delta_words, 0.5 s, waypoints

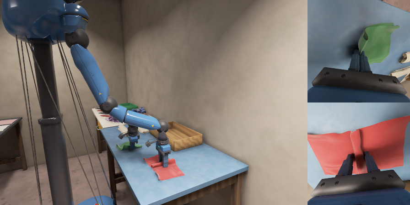R 35 525 934, -1 100 0, -42 -1 91, 39. L -177 518 1162, -14 93 35, -35 -38 86, 6. Base. Camera 541, -1 17 99, 100 4 0

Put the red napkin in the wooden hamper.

R down 6 close 6 L right 0 close 1 B500500500
